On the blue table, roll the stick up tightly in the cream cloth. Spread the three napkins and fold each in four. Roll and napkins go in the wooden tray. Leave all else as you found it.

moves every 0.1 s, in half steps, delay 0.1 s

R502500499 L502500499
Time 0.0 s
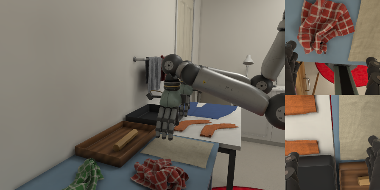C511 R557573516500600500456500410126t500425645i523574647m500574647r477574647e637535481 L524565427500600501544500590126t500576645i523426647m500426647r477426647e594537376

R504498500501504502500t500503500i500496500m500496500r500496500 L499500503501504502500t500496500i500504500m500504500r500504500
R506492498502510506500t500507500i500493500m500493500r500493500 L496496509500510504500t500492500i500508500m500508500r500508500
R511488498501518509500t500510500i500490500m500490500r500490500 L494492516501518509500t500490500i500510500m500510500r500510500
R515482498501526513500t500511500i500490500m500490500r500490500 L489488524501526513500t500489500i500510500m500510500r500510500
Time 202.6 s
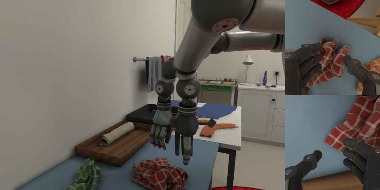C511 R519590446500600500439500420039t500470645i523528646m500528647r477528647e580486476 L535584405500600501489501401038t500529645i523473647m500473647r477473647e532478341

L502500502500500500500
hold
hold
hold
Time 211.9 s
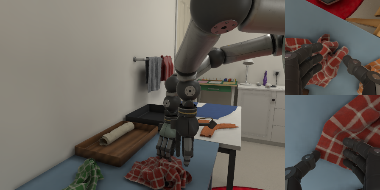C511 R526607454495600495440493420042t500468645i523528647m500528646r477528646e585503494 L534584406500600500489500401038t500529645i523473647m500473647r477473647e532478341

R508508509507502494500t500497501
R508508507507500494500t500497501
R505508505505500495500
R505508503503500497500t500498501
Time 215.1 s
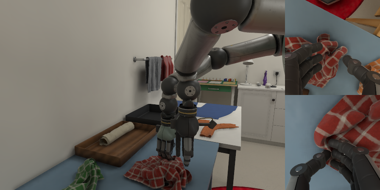C511 R524608452500600501439500420000t500489645i523499645m500506647r477498644e583503481 L534584406500600500489500401038t500529645i523473647m500473647r477473647e532478341

Rm500482492
Rt500529483r500495497
hold
Ri500497498
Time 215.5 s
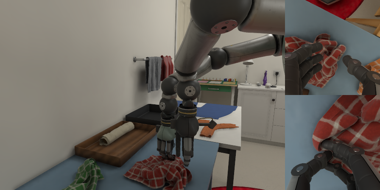C511 R524608452500600500439500420000t500491645i523491641m500508647r477488639e583503482 L534584406500600500489500401038t500529645i523473647m500473647r477473647e532478341

hold
Rr500501501
hold
Ri500499499 L500500502t500501500i500499500m500499500r500499500
R502504500 L492498502500506500500
R502500500500498500500 L482496502500514500500
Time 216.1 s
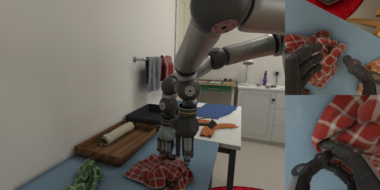C511 R524608452500600500439500420000t500491645i523490640m500508647r477489640e583503482 L534584406500600500488500401038t500529645i523473647m500473647r477472647e532478341

R504494501 L470494504500522500500m500499500
R505490503500496500500t500525484 L462492506500530500500
R503486505i500499500m500476490r500499500 L461492508500532502500
R503486505500496500500t500518488m500474489 L461494510500532502500e497484515
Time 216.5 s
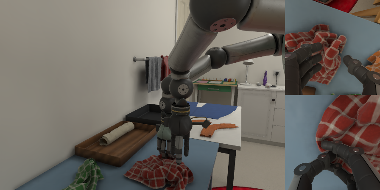C511 R524606452500600500441500419000t500500641i523490640m500513650r477489640e583502483 L526582407500600500470500405040t500530645i523472647m500472647r477472647e532476342

R504486507500494500500e497482505 L464498514500532500500
R502488512500490500500m500473488 L464498516498532500500
R502488518500488500500i500498500 L467500517498532500500
R500488520498486500500 L467504519500532500500
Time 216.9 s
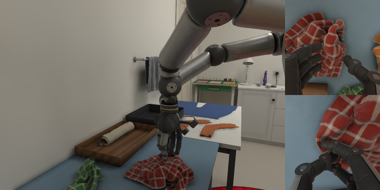C511 R524603454500600501446500416000t500501640i523490640m500513650r477488640e582499486 L518581410500600500448500415040t500530645i523472647m500472647r477472647e531474347

R499488525498486500500 L467504519500532502500
R500490529500486500500i500499499 L467504517500532502500
R500490531500484500500 L467504517500530500500
R499490533500484500500 L469504517500530500500
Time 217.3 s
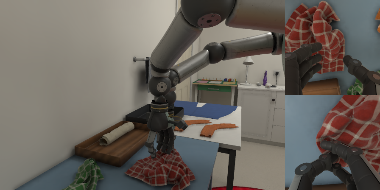C511 R523600459500600500456500410000t500501640i523488640m500513650r477488640e583496490 L510582414500600500428500430040t500530645i523472647m500472647r477472647e530474353

R499492533500484500500 L469504517500532502500
R498494531500484500500 L469506517500532502500
R498496531500482500500 L471508518500532500500
R499496533500480500500 L473510518500532500500e497496544
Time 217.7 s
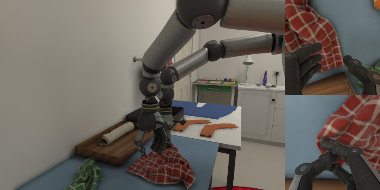C511 R522599466500600500467500406000t500502640i523488640m500513650r477488640e583494494 L502583417500600500414500449040t500530645i523472647m500472647r477472647e529474359

R497496535500480500500 L472512520500532502500e498498539
R497498535500480500500 L474512520500530502500e498512537
R498498529500484500500 L481512516500524500500e498518527
R500498520500490500500 L488508511500516502500e499516516
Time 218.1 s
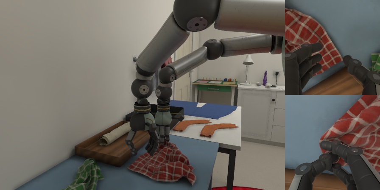C511 R521598474500600500482500402000t500502640i523488640m500513650r477488640e584492496 L496585422500600500404500471040t500530645i523472647m500472647r477472647e528476366

R502500510500494500500e499496496 L497506505500508502500
R502500502
L502498502500500500500
hold
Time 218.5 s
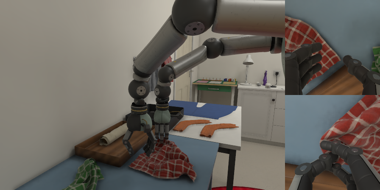C511 R521597475500600500486500401000t500502640i523488640m500513650r477488640e584491496 L495586423500600500403500476040t500530645i523472647m500472647r477472647e528476367

hold
hold
hold
R504500501 L497502517500494500500
L492506539500484500500
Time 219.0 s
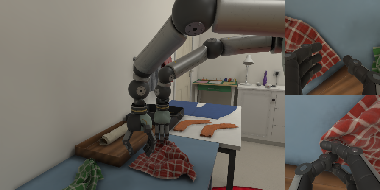C511 R521598475500600500486500401000t500502640i523488640m500513650r477488640e584491496 L494586423500600500403500476040t500530645i523472647m500472647r477472647e528477369

L489518555500476500500
L487528564498470500500
L488538558498468500500
L490546547500468502500
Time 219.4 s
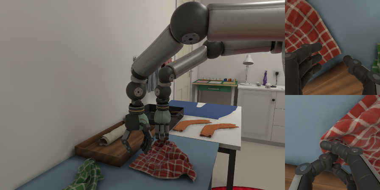C511 R521598476500600500486500401000t500502640i523488640m500513650r477488640e584491496 L491591435501600500409500457040t500530645i523472647m500472647r477472647e530484384

L494546530500470502500
L499544516500474502500
L502538508500484502500
L500532502500492502500
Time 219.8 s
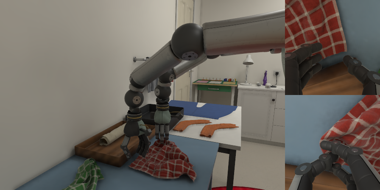C511 R521598475500600500486500401000t500502640i523488640m500513650r477488640e584491496 L490601441500600500420500440040t500530645i523472647m500472647r477472647e532493391

L502526500
L504522499500498500500
L502516500
L502512500
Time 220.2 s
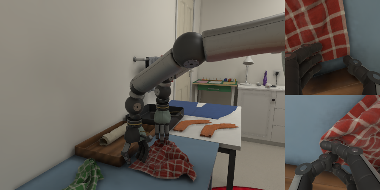C511 R521598475500600500486500401000t500502640i523488640m500513650r477488640e584491496 L490606442500600500422500437040t500530645i523472647m500472647r477472647e533497393

L504508499
L504506499
hold
hold
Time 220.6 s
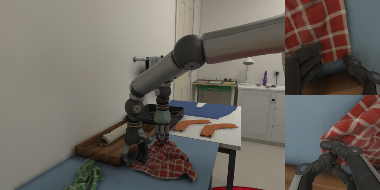C511 R521597475500600500486500401000t500502640i523488640m500513650r477488640e584491496 L489607442500600500422500437040t500530645i523472647m500472647r477472647e533498393

L506504501t500495500i500504500m500504500r500504500
L509504502t500494500i500505500m500505500r500505500
L509504502i500505500m500505500r500505500
L509504502t500494500i500505500m500505500r500505500
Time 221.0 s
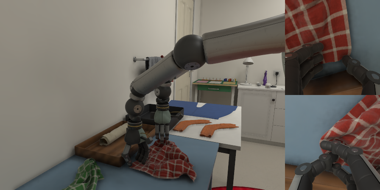C511 R521598475500600500486500401000t500502640i523488640m500513650r477488640e584491496 L490607442500600500422500437032t500526645i523476647m500476647r477476647e533498393

L509504502t500494500i500505500m500505500r500505500
L509504502t500494500i500505500m500505500r500505500
L509504502t500494500i500505500m500505500r500505500
L509504502t500494500i500505500m500505500r500505500
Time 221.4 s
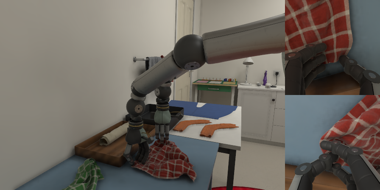C511 R521598475500600500486500401000t500502640i523488640m500513650r477488640e584491496 L491607443500600500422500437021t500520645i523481647m500481647r477481647e533498393

L509504502t500494500i500505500m500505500r500505500
L509504502t500494500i500505500m500505500r500505500
L509504504t500495500i500505500m500505500r500505500
L509504504t500495500i500505500m500505500r500505500
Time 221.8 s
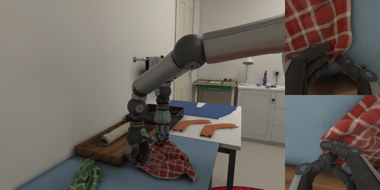C511 R521598475500600500486500401000t500502640i523488640m500513650r477488640e584491496 L492607444500600500422500437009t500514645i523487647m500487647r477487647e533498394

L509504504t500495500i500505500m500505500r500505500
L509504504t500495500i500505500m500505500r500505500
L509504504t500495500i500505500m500505500r500505500
Lt500495500i500505500m500505500r500505500
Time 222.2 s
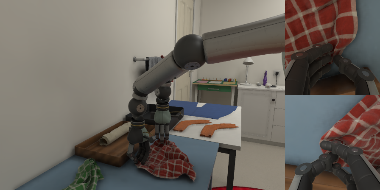C511 R521598475500600500486500401000t500502640i523488640m500513650r477488640e584491496 L493607444500600500422500437000t500510645i523492647m500492647r477492647e533498394

L507504503t500499500i500506500m500506500r500505500
Li500506500m500506499r500505500
L506506501t500497499i500503500m500502499r500503500
Lt500486494i500505497m500507497r500505498
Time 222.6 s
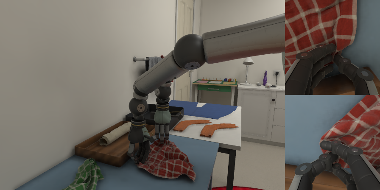C511 R521598475500600500486500401000t500502640i523488640m500513650r477488640e584491496 L493607445500600500422500437000t500511646i523498647m500493648r477497647e534497394

Lt500476488i500509495m500513494r500509495
Lt500470481i500513492m500518491r500512492
Lt500471482i500510494r500510494
Lr500505497
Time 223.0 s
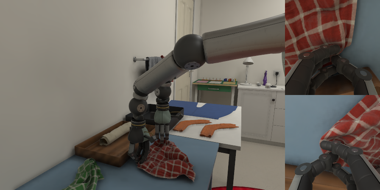C511 R521598475500600500486500401000t500502640i523488640m500513650r477488640e584491496 L493607445500600500422500437000t500505644i523507641m500490648r477508640e533497394

Lt500475484i500503498
Li500501500
Lt500477485
R502500502500504500500 L504496499500504500500
R503498503500510500500 L504480499500512500500
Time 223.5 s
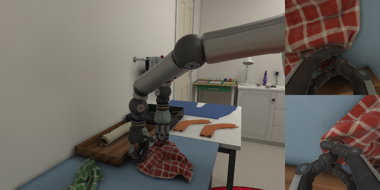C511 R521598475500600500484500401000t500502640i523488640m500513650r477488640e584491496 L493607445500600500421500438000t500503643i523509641m500488648r477510640e533497394

R504492507500518500500 L504454501500518500500
R506484511500526500500 L506432501500526500500i500501499
R507468513501520504500 L510418498503520503500
R508450519506504507500 L514414499506504507500
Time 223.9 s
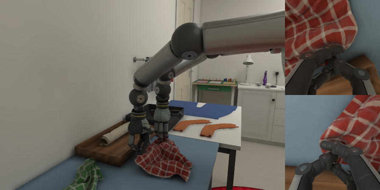C511 R521594478499600500470500405000t500502640i523488640m500513650r477488640e585489500 L494593445499600501413500451000t500500642i523509640m500486649r477510640e531487388

R507434521508492510500 L516414501506494509500
R507424521506488511500 L519422502506490509500e494448462
R507416521506488509500 L519426502506488509500e499448465
R505414522508488509500e518438527 L515424505506486511500
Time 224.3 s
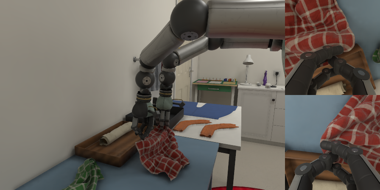C511 R522577482491599505477503403000t500502640i523488640m500513650r477488640e589477510 L497575445491599506417496445000t500500642i523510640m500486649r477510640e529475377

R504416520506490511500e519440524 L513422505506488511500
R502412518507492513500e523436524 L508414507508492510500
R503414516507494513500 L507416505507494513500t500481487
R501414512507494513500 L508414507507494513500
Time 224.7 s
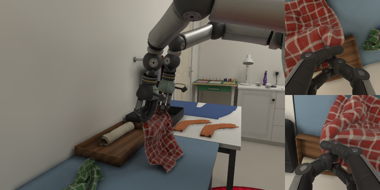C511 R522558486481598510483507402000t500502640i523488640m500513650r477488640e594464516 L499557446482598510421492439000t500499642i523510640m500486649r477510640e530465371

R499414513507494513500 L505414505507494513500
R497416513509494512500 L505414505507494513500e514448489
R496424511506494511500e520448500 L503424505506494511500e519440494
R500442508506496509500e519448492 L503442503504496509500e516456497
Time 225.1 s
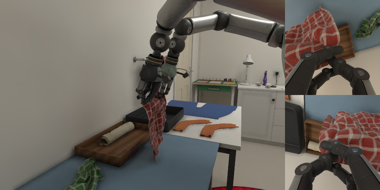C511 R520539489472595514487510401000t500502640i523488640m500513650r477488640e599452518 L499538447472595514425488435000t500499642i523510640m500486649r477510640e533454367

R501466504503498505500e512462489 L502466502503498505500e508478498
L502486502e502492502
R500500502 L500500500
L500502500
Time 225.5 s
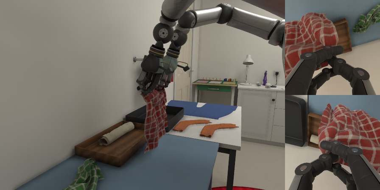C511 R520534489469594515487512402000t500502640i523488640m500513650r477488640e601447517 L499533448469594515426487434000t500499642i523510640m500486649r477510640e534451366

hold
hold
hold
hold
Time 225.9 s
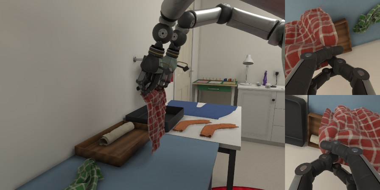C511 R520534489469594515487512402000t500502640i523488640m500513650r477488640e601447517 L499533448469594515426487434000t500499642i523510640m500486649r477510640e534451366

R502502500
hold
hold
hold
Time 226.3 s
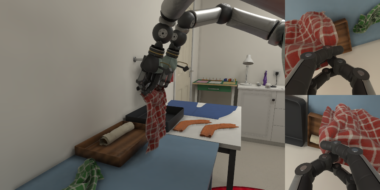C511 R520534489469594515487512402000t500502640i523488640m500513650r477488640e601447517 L499533448469594515426487434000t500499642i523510640m500486649r477510640e534451366

hold
hold
hold
hold
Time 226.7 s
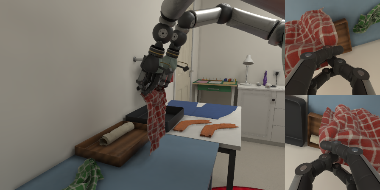C511 R520534489469594515487512402000t500502640i523488640m500513650r477488640e601447517 L499533448469594515426487434000t500499642i523510640m500486649r477510640e534451366

hold
hold
hold
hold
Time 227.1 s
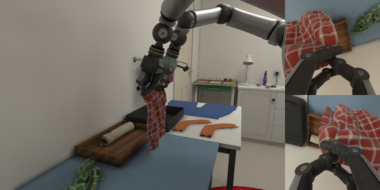C511 R520534489469594515487512402000t500502640i523488640m500513650r477488640e601447517 L499533448469594515426487434000t500499642i523510640m500486649r477510640e534451366

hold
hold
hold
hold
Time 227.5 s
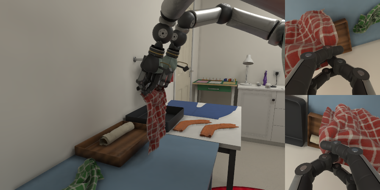C511 R520534489469594515487512402000t500502640i523488640m500513650r477488640e601447517 L499533448469594515426487434000t500499642i523510640m500486649r477510640e534451366

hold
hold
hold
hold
